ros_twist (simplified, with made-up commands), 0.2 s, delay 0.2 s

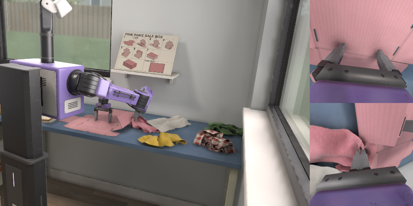R 622 -173 49, 2 38 -92, -22 90 37, 3. L 538 32 15, 0 0 -100, -18 98 0, 94. Base. Camera -895 -1071 629, 87 43 -25, 46 -89 7

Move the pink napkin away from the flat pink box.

right_twist: {linear: {x: 0.001, y: 0.002, z: -0.004}, angular: {x: -0.02, y: 0.01, z: 0.00}}
right_gripper: {position: 0.000}
left_twist: {linear: {x: 0.000, y: 0.000, z: 0.000}, angular: {x: 0.00, y: 0.00, z: 0.00}}
left_gripper: {position: 0.094}
cmd_vel: {linear: {x: 0.000, y: 0.000}, angular: {z: 0.00}}
